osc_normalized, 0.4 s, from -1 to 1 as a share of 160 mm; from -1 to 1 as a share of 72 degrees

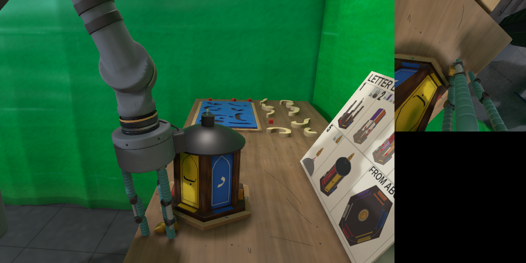R 275 -275 19, 3 -12 -99, -98 17 -5, 45. Base. Camera -200 -404 383, 93 11 -34, 12 -99 0

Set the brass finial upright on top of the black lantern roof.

[0.000, 0.000, 0.000, 0.000, 0.000, 0.000, 0.69, 0.000, 0.000, 0.000]
